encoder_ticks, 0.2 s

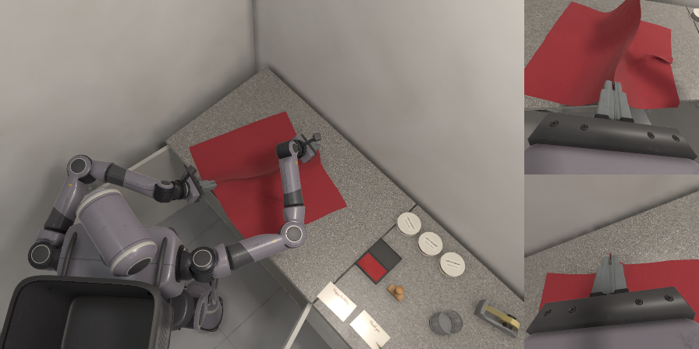R joints 77 70 -65 81 46 -78 -115, 545 -606 1028, 45 -53 -72, -80 -59 -7, 3. L joints 97 -8 -90 98 -126 58 64, 363 -228 1036, 41 -64 -65, -83 -55 2, 3. Torso joints 363. Camera -214 -472 2509, 39 4 -92, 6 -100 -1
2921,2843,1304,2973,2569,1162,743,3,3153,1951,1023,3162,619,2712,2774,3,363

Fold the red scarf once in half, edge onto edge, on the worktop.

2958,2895,1336,3033,2597,1102,731,3,3190,1967,1072,3181,673,2718,2735,0,362
